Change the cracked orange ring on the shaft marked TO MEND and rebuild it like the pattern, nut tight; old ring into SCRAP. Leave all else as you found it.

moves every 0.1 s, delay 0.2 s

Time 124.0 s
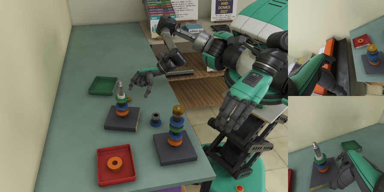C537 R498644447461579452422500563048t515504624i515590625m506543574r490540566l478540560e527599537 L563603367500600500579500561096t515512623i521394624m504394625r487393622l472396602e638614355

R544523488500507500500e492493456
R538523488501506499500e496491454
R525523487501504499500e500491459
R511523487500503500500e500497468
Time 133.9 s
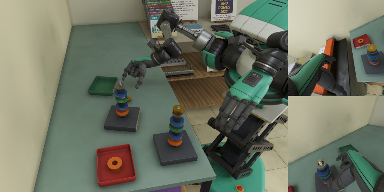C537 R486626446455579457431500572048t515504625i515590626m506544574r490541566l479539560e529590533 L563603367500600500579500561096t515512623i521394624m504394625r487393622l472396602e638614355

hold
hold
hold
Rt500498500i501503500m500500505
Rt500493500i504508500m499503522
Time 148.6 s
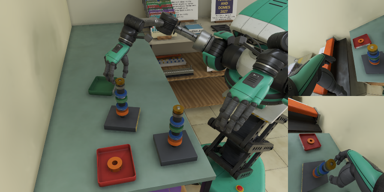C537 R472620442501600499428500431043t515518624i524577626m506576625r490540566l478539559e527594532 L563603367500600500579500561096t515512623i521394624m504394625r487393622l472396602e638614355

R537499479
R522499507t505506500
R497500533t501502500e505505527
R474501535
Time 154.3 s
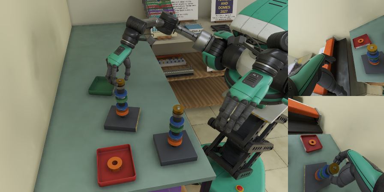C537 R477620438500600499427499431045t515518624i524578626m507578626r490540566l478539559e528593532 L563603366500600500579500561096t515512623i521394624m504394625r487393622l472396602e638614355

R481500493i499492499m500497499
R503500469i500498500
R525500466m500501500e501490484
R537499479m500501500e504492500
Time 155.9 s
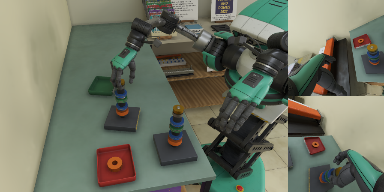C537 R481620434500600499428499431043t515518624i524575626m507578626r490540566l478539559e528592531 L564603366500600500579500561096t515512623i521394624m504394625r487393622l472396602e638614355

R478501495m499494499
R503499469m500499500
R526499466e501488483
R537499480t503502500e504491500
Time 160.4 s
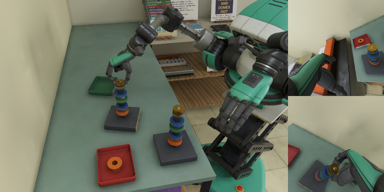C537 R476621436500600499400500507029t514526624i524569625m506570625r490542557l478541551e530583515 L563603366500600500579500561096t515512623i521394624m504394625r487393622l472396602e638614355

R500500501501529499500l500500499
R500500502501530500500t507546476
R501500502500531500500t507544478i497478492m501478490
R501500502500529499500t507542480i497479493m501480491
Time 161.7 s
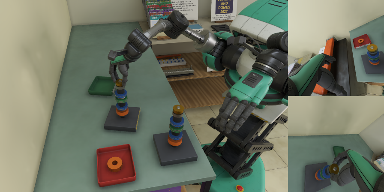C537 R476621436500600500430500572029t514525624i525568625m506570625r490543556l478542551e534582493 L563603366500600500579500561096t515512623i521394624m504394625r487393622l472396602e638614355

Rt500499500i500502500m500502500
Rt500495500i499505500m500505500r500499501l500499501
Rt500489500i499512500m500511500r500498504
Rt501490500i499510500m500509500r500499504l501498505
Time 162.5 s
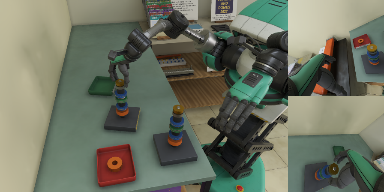C537 R476621436500600500430501572053t515512624i524581625m506581625r490541562l478540555e534582494 L563603367500600500579500561096t515512623i521394624m504394625r487393622l472396602e638614355

Rr500500502l500500503
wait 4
R500501500
hold
hold
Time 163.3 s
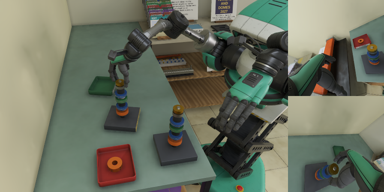C537 R476621436500600499430501572052t515513624i524580625m506580625r490540566l479539559e534582494 L563603367500600500579500561096t515512623i521394624m504394625r487393622l472396602e638614355

hold
R500499500500479500500
R500499500500457500500
R501498502500448501500
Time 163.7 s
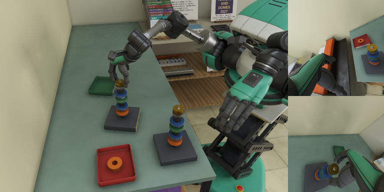C537 R476621436500600499430501572052t515513624i524580625m506580625r490540566l479539559e534582494 L563603367500600500579500561096t515512623i521394624m504394625r487393622l472396602e638614355

R501498502499448501500
R500499501499448501500e495511548
R500499500500448501500
R500499500500448500500
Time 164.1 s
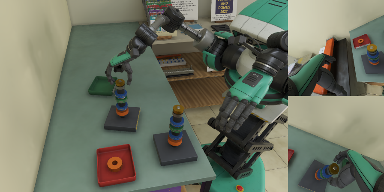C537 R476621436501600500401501510052t515513624i524580625m506580625r490540566l479539559e530583514 L563603367500600500579500561096t515512623i521394624m504394625r487393622l472396602e638614355

R500499501499451500500
R499499501499469501500
R499499501499489501500
R500499500499498500500
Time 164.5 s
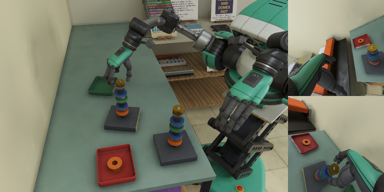C537 R476621436501600500421501439052t515513624i524580625m506580625r490540566l479539559e528590528 L563603367500600500579500561096t515512623i521394624m504394625r487393622l472396602e638614355

Rt500502500i500498500m500498500
Rt501507499i499496499m500497499r500500499
Rt500502500i500498500m500498500
Rt500506500i500494500m500494500
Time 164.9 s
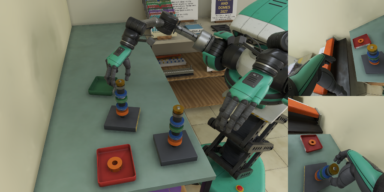C537 R476621436500600499428500431050t515514624i524579625m506579625r490540566l479539559e528592529 L563603367500600500579500561096t515512623i521394624m504394625r487393622l472396602e638614355

Ri500491500m500490500
Ri500495500m500495500
Rt500504500i500495500m500495500r500500501
R501500500t500504500i500501500m500501500
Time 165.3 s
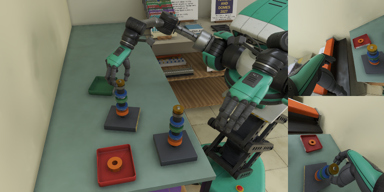C537 R476621436500600499428500431036t515520624i524572625m506571625r490540566l479539559e528592529 L563603367500600500579500561096t515512623i521394624m504394625r487393622l472396602e638614355

Rt500504500
Rt501510498i499494499m500495499r500500499
Rt503528491i498484496m499485495r500500497l500500498
Rt505542480i497476492m499477490l501500497
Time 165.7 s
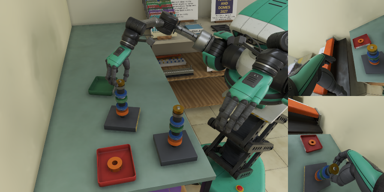C537 R476621436500600499428500431033t515524625i524572625m506572625r490540566l479539559e527592529 L563603367500600500579500561096t515512623i521394624m504394625r487393622l472396602e638614355

Rt505543479i497476492m499477490r500500497
Rt506545477i497475491m499476489r500500497l501501497
R499499501500501500500r500500497
R499499501500503500500r500500497l500500498
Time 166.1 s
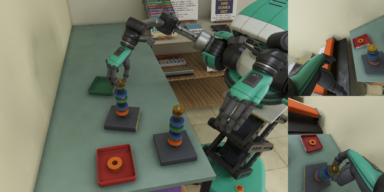C537 R476621436500600499428500431028t515526624i524569625m506570625r490540563l479539556e527592529 L563603367500600500579500561096t515512623i521394624m504394625r487393622l472396602e638614355

R499499501500507500500r500500497l500500498
R500499500500517500500t506543479i497476492m501476490l500500498
R499499500500526500500t506542479i497477492m501477490r500501497l500501498e505485490
R499499500500530500500t507540481i496478493m501478491
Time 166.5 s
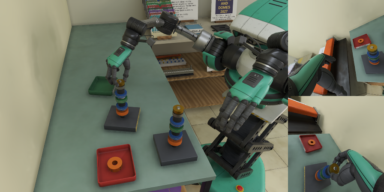C537 R476621436501600499425500434027t514527624i524569625m504569625r490540560l479540554e528592529 L563603367500600500579500561096t515512623i521394624m504394625r487393622l472396602e638614355

R500499501500531500500t510537483i495480493m499479491l500501499
R500499500500531500500t512534486i495482495m499481493r500501499l500501499
R500499500501529499500t514531488i495484495m498483493
R500499500501518500500t515528490i495486496m499485495r499501499
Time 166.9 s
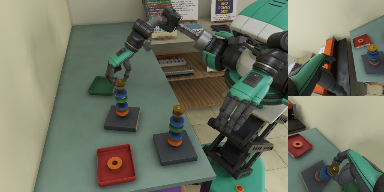C537 R476621436500600499405500470025t508528623i526567625m507569625r490541557l478541552e529586524 L563603367500600500579500561096t515512623i521394624m504394625r487393622l472396602e638614355

R500499500500507500500t516526491i496487496m499486495r499501499
Rt517524492m499488495
Rt518523492i497488496r500501499
Rt513518495i497491497m499491497r500501500
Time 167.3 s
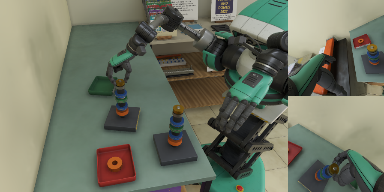C537 R476621436500600499400500497025t507527623i525567625m507568625r490542556l478542551e530583518 L563603367500600500579500561096t515512623i521394624m504394625r487393622l472396602e638614355

Rt503507499i499497499m500498500r500501500
Rt498500500i501500500m501501501r500499500
Rt498499500i500501500m501502500r500499500
Rt500499500i500502500m501503500
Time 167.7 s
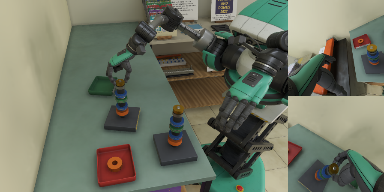C537 R476621437500600499400500497027t509526624i525568625m506567625r490543556l478542551e530583518 L563603367500600500579500561096t515512623i521394624m504394625r487393622l472396602e638614355

Rt501499500i500502500m500503500
Rt502494500i500505500m500506500r500500501l500499501
Rt505488500i499510500m500510500r500499502
Rt505490500m500509500r500499506l501498505
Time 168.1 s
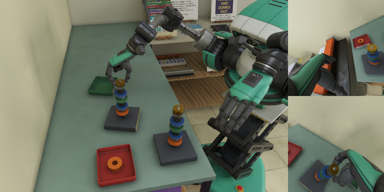C537 R476621436500600499400500497032t508524624i525571625m507571625r490542556l478542551e530583518 L563603367500600500579500561096t515512623i521394624m504394625r487393622l472396602e638614355

Rt505494500m500504500r500499505l501499504
Rm500501500l501498504
Rt502500501r500500502l501499503
Rr500500502
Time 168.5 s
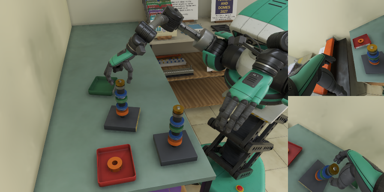C537 R476621436500600499400500498052t513513624i524580625m507580625r490541562l479539555e530583518 L563603367500600500579500561096t515512623i521394624m504394625r487393622l472396602e638614355

Rr500500502l500500502
Rr500500502
Rr500500502
Rl500501501
hold
R501494500
R501486501
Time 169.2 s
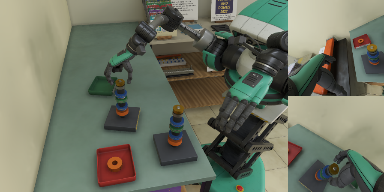C537 R476621436500600499400500498052t515513625i524580625m507580625r490541566l479539559e530583518 L563603367500600500579500561096t515512623i521394624m504394625r487393622l472396602e638614355

R503475501
R507466502t500497500i500503500m500503500
R517462504t500491500i500509500m500509500
R526463507
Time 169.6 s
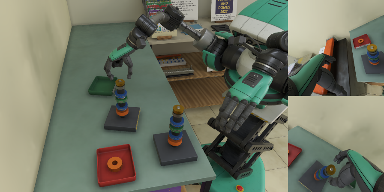C537 R476613436500600499400500498052t515513625i524580625m507580625r490541566l478539559e531582517 L563603367500600500579500561096t515512623i521394624m504394625r487393622l472396602e638614355

R531467509e512484508
R530472509
R523480506
R513488504
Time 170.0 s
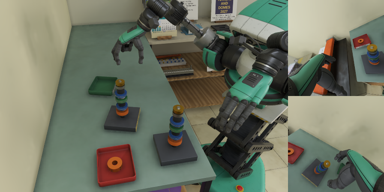C537 R487598440500600499400500498069t514505625i524589625m507589625r490541566l478539559e535576519 L563603367500600500579500561096t515512623i521394624m504394625r487393622l472396602e638614355

R506495502
R502498500
R500499500
hold
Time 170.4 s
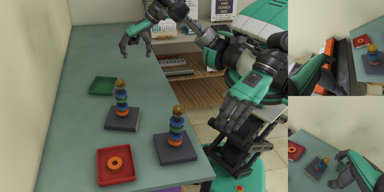C537 R493594441500600499400500498070t515504625i524589625m507589625r490541566l478539559e538573521 L563603367500600500579500561096t515512623i521394624m504394625r487393622l472396602e638614355

hold
hold
hold
hold
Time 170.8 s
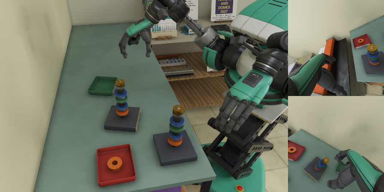C537 R493593441500600499400500498070t515504625i524589625m507589625r490541566l478539559e538573521 L563603367500600500579500561096t515512623i521394624m504394625r487393622l472396602e638614355

hold
hold
hold
hold
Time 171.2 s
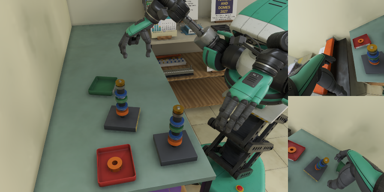C537 R493593441500600499400500498070t515504625i524589625m507589625r490541566l478539559e538573521 L563603367500600500579500561096t515512623i521394624m504394625r487393622l472396602e638614355

done
